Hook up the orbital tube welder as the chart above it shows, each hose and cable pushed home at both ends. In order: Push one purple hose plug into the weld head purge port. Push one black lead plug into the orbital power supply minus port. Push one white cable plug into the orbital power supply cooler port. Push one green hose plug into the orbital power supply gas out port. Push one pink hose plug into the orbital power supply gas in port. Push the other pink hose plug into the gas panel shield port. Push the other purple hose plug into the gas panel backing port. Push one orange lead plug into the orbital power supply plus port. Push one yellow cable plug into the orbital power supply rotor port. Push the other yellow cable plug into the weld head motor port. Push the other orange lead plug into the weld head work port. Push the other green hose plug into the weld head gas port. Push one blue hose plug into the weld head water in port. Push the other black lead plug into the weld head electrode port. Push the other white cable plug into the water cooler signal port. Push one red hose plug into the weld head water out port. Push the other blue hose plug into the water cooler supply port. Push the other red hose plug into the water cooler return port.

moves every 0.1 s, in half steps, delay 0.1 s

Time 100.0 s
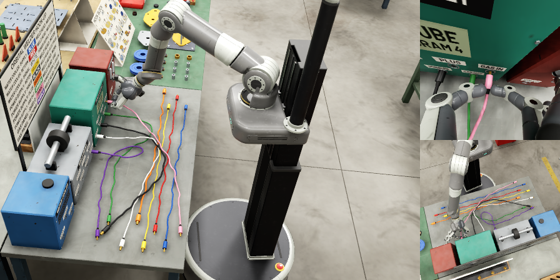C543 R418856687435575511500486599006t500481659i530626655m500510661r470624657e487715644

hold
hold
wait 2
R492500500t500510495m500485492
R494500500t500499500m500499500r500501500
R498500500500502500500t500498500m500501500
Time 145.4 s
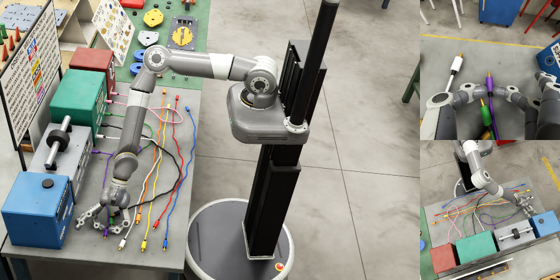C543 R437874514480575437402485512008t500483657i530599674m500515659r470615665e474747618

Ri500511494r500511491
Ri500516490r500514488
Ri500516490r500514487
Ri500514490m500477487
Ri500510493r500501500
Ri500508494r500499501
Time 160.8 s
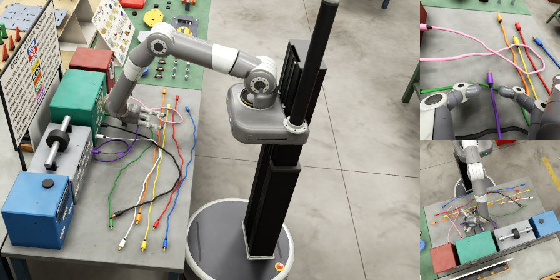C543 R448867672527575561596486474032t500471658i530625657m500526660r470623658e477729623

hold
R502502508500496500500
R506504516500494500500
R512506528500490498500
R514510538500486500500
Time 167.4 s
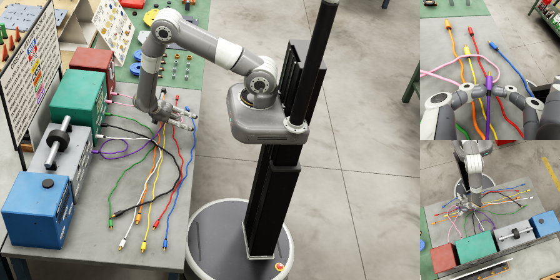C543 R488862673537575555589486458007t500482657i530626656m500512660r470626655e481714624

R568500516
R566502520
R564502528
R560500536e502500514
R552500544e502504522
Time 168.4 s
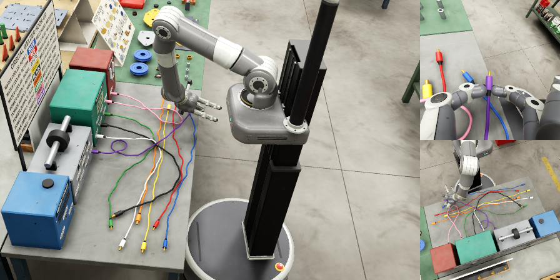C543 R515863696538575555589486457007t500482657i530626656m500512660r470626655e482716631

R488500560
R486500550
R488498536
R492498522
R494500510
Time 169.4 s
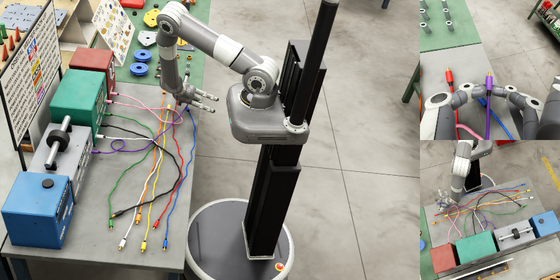C543 R511863711538575555589486457007t500482657i530626656m500512660r470626655e486717643

R480488560
R468482578500496500500
R462480574506484496500
R462482558512474494500
R460484540518468492500e470526458
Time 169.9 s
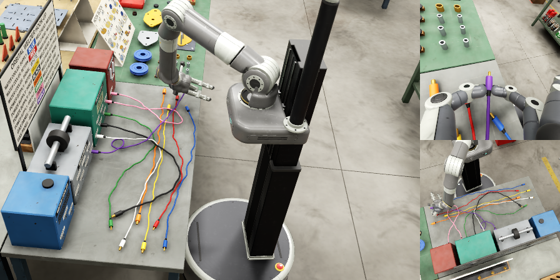C543 R504859728535572560592485464007t500482657i530626656m500512660r470626655e489717651

R460484532522468492500e464534446
R462486528522468492500
R462486522522468494500
R462488516522468496500
R460488514522466496500
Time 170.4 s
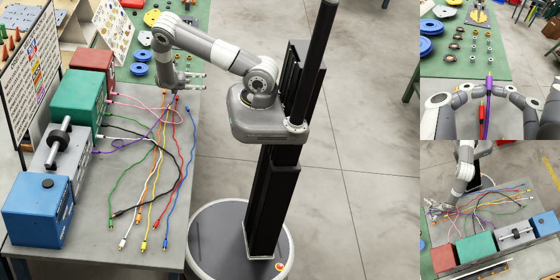C543 R493854737519557580598482489007t500482657i530626656m500512660r470626655e481725639

R460490512520466498500
R458490510518464500500
R458490506516464500500
R456492504514464502500e500516510
R454492502510462502500e502510514
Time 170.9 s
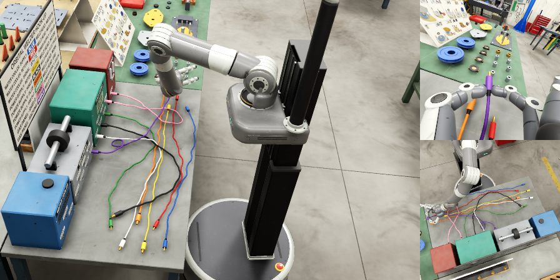C543 R481851740492543590596480518007t500482657i530626656m500512660r470626655e478734632

R456494500506462502500e502510514
R456494498504460502500e506506524
R454494496502460502500
R454496494496462500500
R456496492494462498500
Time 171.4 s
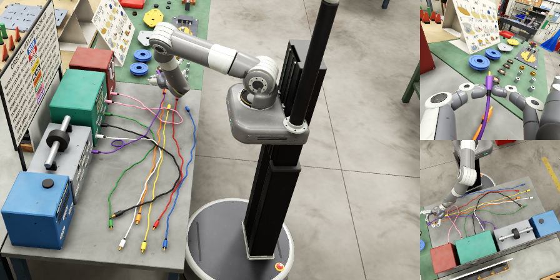C543 R467849740460539583584480550007t500482657i530626656m500512660r470626655e479735638

R456498492492460494500
R458498492488462492500
R458498492486464490500
R458500490486464488500e514478522
R460502490486466486500
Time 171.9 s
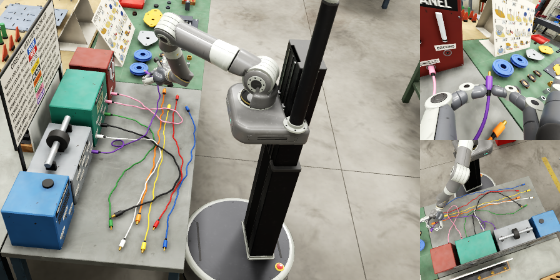C543 R454849738438549561561481577007t500482657i530626656m500512660r470626655e483730647

R460502488486466484500
R462502490486468482500
R462504492488470480500
R462504492488470480500e506496510
R462506490490468480500
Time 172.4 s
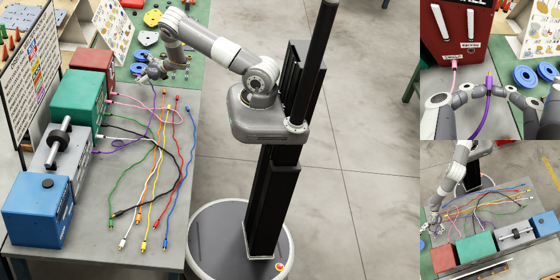C543 R443850734432565535532483593007t500482657i530626656m500512660r470626655e486726651

R460508492492468478500
R456510492494470480500
R446514490496478488500
R440520492498488494500
R452518494e490530492
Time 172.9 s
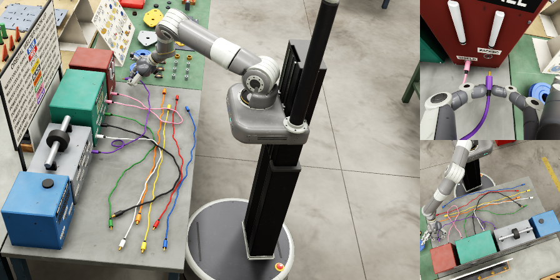C543 R430854732437577514505486599007t500482657i530626656m500512660r470626655e487729654

R468510496e490522488
R486504498e496510496
R496500500
hold
hold
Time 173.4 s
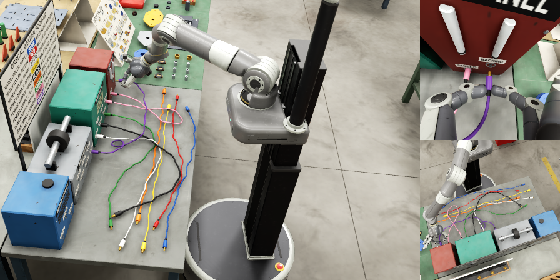C543 R424856731438577513504486599007t500482657i530626656m500512660r470626655e485735653

hold
hold
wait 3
R494498502500500510500
R488498504502500518500
R488500504502500516500
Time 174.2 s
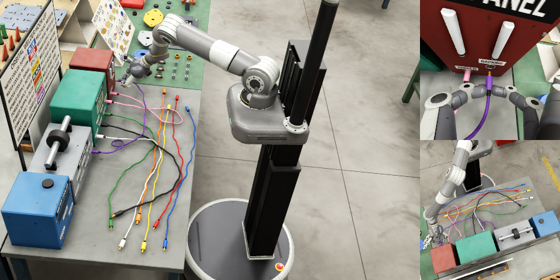C543 R423856731434574514505486599007t500482657i530626656m500512660r470626655e486735654

R488500502500498512500
R488500500500500508500
R490498500
R488498500
R488498500
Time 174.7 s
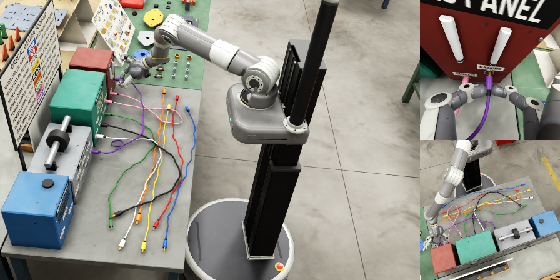C543 R419856732428568514506486599007t500482657i530626656m500512660r470626655e487736657

R486498500
R486498500
hold
hold
hold
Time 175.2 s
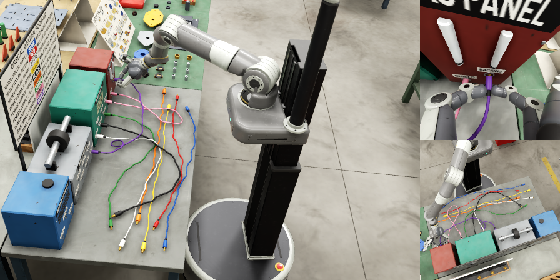C543 R418856732428568514506486599007t500482657i530626656m500512660r470626655e487737657

hold
R490496502
R488496502
R486496500
R484496500
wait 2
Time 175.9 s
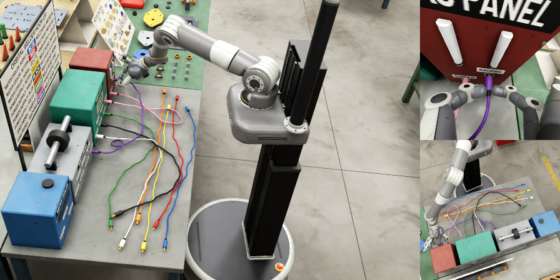C543 R418856732428568514506486599007t500481657i530626656m500512660r470626655e487737657

R488498500t500513493m500478487
R490498500t500504498m500492496
R494498500500500498500t500499500m500501500
R500500500500500496500t500498500m500502500
R508500498500502492500t500497500m500503500
R516502498498504490500
R520502498500504490500e492494484
R518502500500502492500t500501500m500502500r500499501e492498484
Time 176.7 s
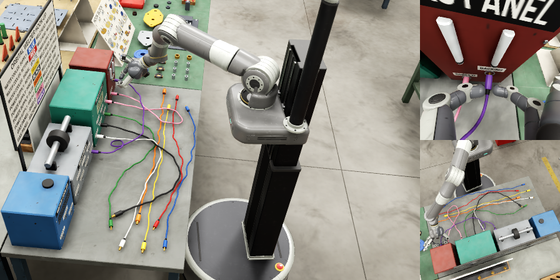C543 R419856732432572514506486599013t500478657i530626656m500515661r470626655e486736655

R510502498500500494500t500502501i500499501e496498492
hold
Rr500499501
Rt500501500
Rt500504500m500495499
Rt500505500m500494499
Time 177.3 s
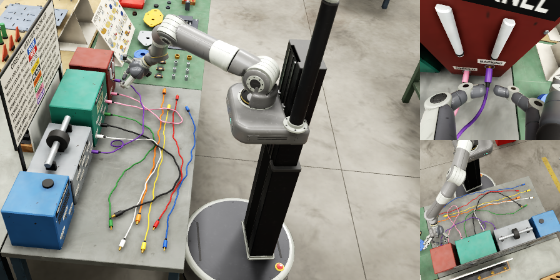C543 R422857732435575515507486599014t500480658i530625656m500517661r470625656e485735653

Rt500505500
Rt500504500m500495500
Rt500499500m500495501
hold
Rm500495500
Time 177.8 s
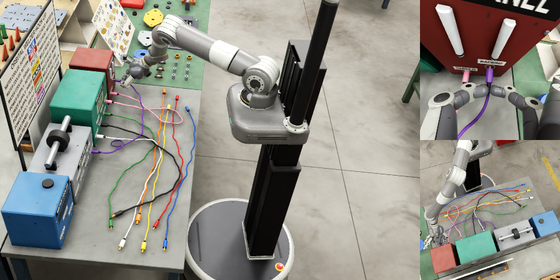C543 R422857731435575515507486599001t500484658i530625657m500509660r470625656e485735653

Rt500501499m500497499
Rt500506497i500498502m500492495r500498502
Rt500513493i500495504m500483488r500495504
Rt500519489i500491507m500474480r500493506
R500498500t500519488i500492506r500492506
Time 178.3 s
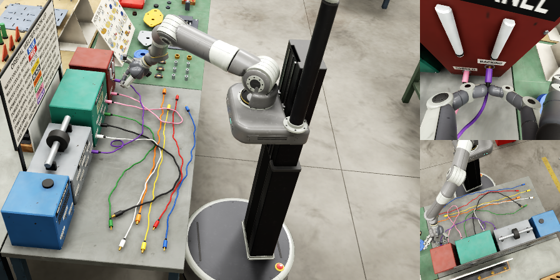C543 R422857732435575515507486599000t500483658i530623659m500507660r470623658e485735653

R498496500t500520488i500492506m500473480r500492506
R494496500t500520487i500492506r500492506
R490496500i500492505r500492505
R484496500i500492505r500492505
R478496498i500492505r500492505
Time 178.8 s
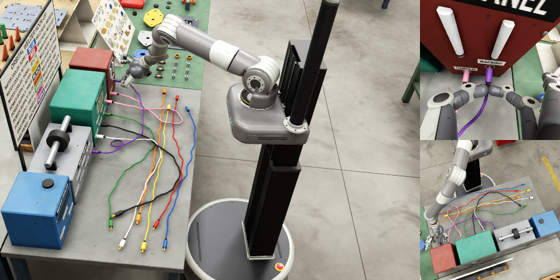C543 R422856731436575515507486599000t500484659i530610668m500506660r470611667e485735653

R472496498i500492505r500492504
R468496498i500492504m500473480r500492504
R464496498r500493504
R482504500t500516490i500495502m500478485
Rt500514492m500482488r500496503
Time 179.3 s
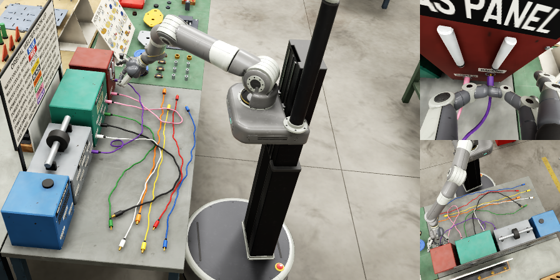C543 R418855731436575515507486599000t500486657i530598675m500503657r470599673e485735653

R490506500t500512494i500501500m500485491r500500501
Rt500510495i500505498m500488494r500504498
Rt500507496i500508496m500491496r500507496
Rt500508496i500508495m500492496r500508495
Ri500507496m500492495r500507496
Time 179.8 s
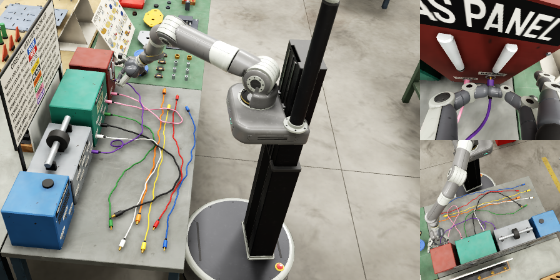C543 R417855731435575515507486599000t500486658i530601674m500503658r470600674e485736652

R504506500t500507496i500506497m500494496r500506496
R514504500t500499499i500509494m500504500r500510494
R530494500t500490500i500514490m500517502r500514490
R548478500t500485502i500514489m500522503r500515488
R550462498i500510491e508456496
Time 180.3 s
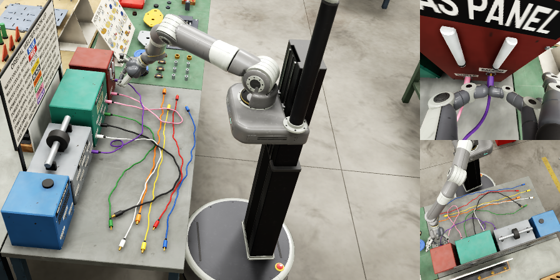C543 R420855731436575515507486599001t500484657i530614665m500508658r470614665e485734652

R538454498t500492501r500506495e506458492
R522458498i500505496
R512468500t500498499i500505496
R506482500t500499499
R502492500
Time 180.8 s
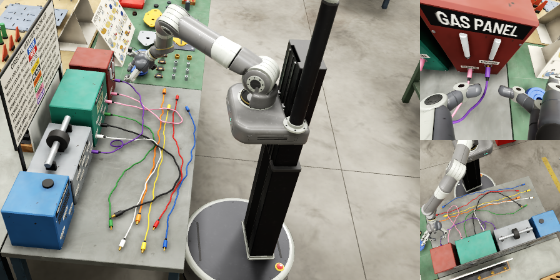C543 R429844730435575516507485599031t500472658i530622659m500526660r470625656e487723651

hold
hold
hold
R496506500t500505500m500494499
R490514500
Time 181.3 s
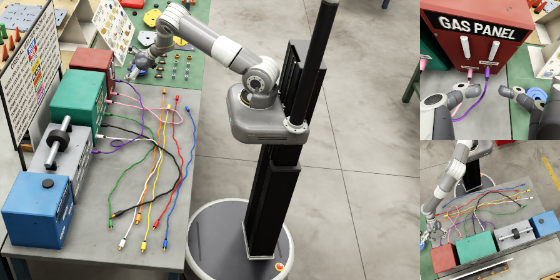C543 R429843730435575515507486599032t500471658i530625657m500527660r470625657e487722651

R484524502t500505500m500495500
R482530502t500503500m500495500
R482532502t500502500
R484534502t500503500e492538504
R486534500t500499500m500499500
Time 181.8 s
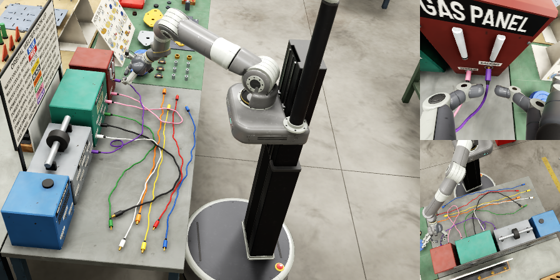C543 R425851731435575515507486599018t500477658i530625657m500519660r470625657e486728652

R490532498t500502499i500499501m500495498r500498502
R494524500t500502500i500499500m500499500r500500501
R498514500t500502499i500499501m500497499r500499501
R500506500t500502500i500501499m500502501r500500499
R500502500
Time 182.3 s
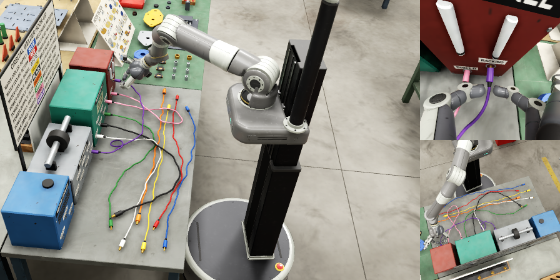C543 R423858731435575515507486599013t500479658i530624657m500516659r470623658e485735653

Rr500504496
Rr500503497
Rr500503497
Ri500503497r500503497
Rt500504500i500502498m500496500r500505495
Rt500505500m500495500
R498500502m500495500
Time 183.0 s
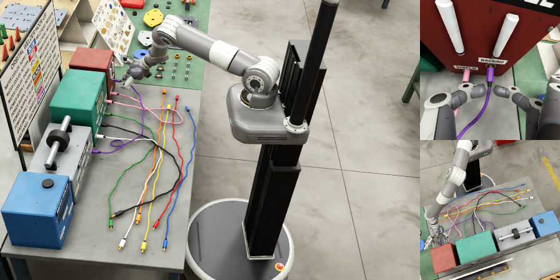C543 R423858731435575515507486599013t500480658i530622659m500517660r470619662e485736653

Rt500504500m500495500
Rt500504500m500495500
Rm500495500
Rt500501500m500495500
R500496500t500503498m500494497r500505496
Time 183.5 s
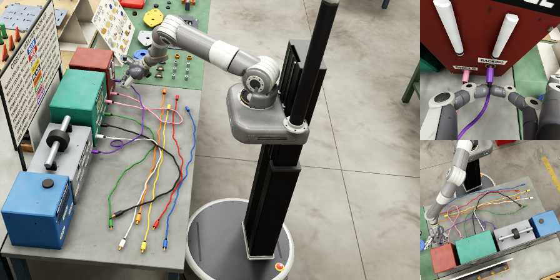C543 R422858731435575515507486599001t500486658i530622660m500510661r470619662e485736654

R498494500t500510494i500499500m500484490r500502498
R494494498t500517489i500496504m500475482r500498502
R490494498t500519488i500493506m500473479r500493505
R486492498i500493505r500493505
R480494498i500493505m500472479r500493505
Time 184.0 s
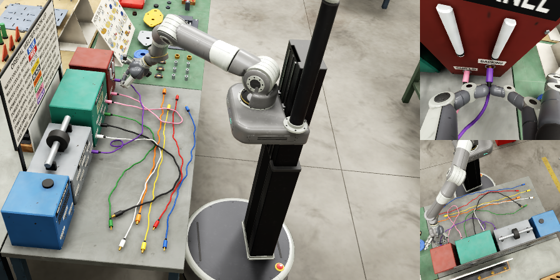C543 R422857731436575515507486599001t500486659i530617664m500510661r470617664e485735653

R476496498i500493505r500492505
R472498498i500493505r500492505
R468498496r500493504
R466498496i500499501r500493504
hold
